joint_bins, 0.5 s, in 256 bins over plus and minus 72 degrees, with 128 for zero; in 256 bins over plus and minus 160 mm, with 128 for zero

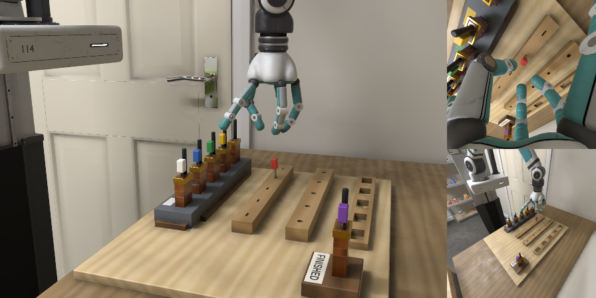R joints -29 38 107 0 35 39, 505 251 147, -1 -1 -100, 99 -17 -1, 33, tips 0 -24 147, 111 -36 130, 15 20 147, -14 20 146, -112 -36 129. Torso joints 809. Base. Camera 853 -639 343, -44 86 -25, 89 46 -1

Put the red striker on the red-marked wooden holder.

130 138 124 129 122 133 55 128 128 128 129 128 127 128 128 128 128 128 128 128 128 128 128 128 128 128
